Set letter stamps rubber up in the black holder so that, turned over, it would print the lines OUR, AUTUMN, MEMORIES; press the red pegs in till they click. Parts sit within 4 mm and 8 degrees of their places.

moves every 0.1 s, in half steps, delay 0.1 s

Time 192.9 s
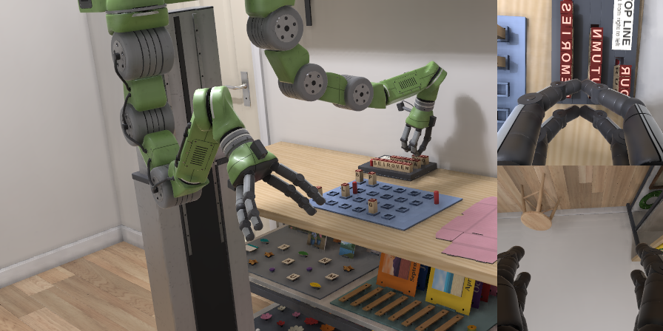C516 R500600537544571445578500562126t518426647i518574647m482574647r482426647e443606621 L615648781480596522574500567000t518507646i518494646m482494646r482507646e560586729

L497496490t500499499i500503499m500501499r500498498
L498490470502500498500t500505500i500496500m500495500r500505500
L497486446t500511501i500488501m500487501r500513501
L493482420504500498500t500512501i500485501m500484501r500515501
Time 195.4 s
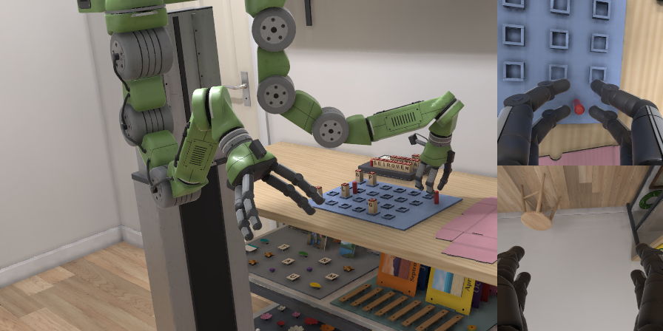C516 R500600537544571445578500562126t518426647i518574647m482574647r482426647e443606621 L611657714490595531573486567023t518520647i518480647m482481646r482519647e540602699

L498500500
hold
hold
Lm500512497r500488497
Lm500515495r500485495
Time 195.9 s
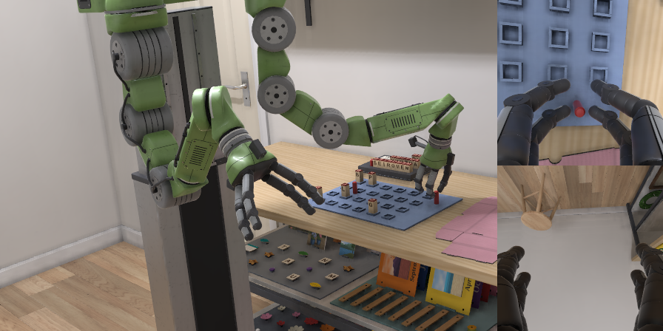C516 R500600537544571445578500562126t518426647i518574647m482574647r482426647e443606621 L611658714490595531573486566023t518520647i518480647m482481646r482519646e540602699

Lm500515494r500485494
Lm500514494r500486494
Lm500514494r500486494
hold
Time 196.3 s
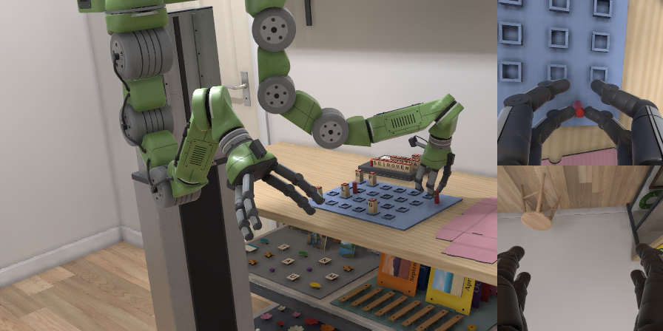C516 R500600537544571445578500562126t518426647i518574647m482574647r482426647e443606621 L611658714490595531573486566023t518520647i518480647m482487645r482512645e540602699

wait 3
L498496500
L498488500
L496466500
L496444504
L499436516
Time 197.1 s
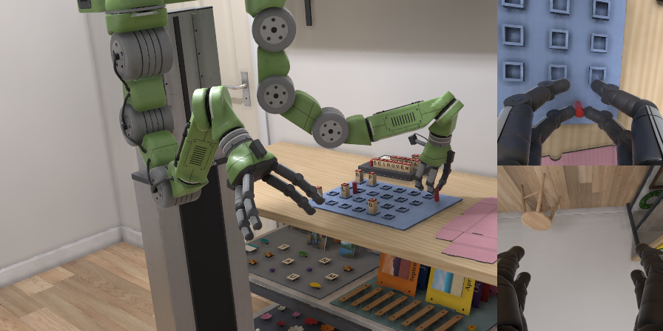C516 R500600537544571445578500562126t518426647i518574647m482574647r482426647e443606621 L611653714490595531573486566023t518520647i518480647m482487645r482512645e540600699

L498440532
L498458562
L500478590
L499492612
